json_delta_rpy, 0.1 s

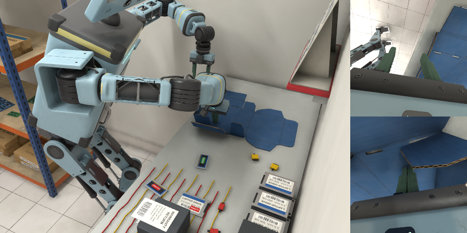R 498 96 17, 8 29 -95, -96 28 0, 0. L 412 324 107, -4 -13 -99, 96 -27 -1, 56. Base. Camera 477 -1034 806, -11 82 -57, 99 14 -1

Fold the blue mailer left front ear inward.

{"right": {"position": {"x": 0.0, "y": 0.0, "z": -1.8}, "grip": 0.05}, "left": {"position": {"x": 1.7, "y": 4.7, "z": -14.9}}}
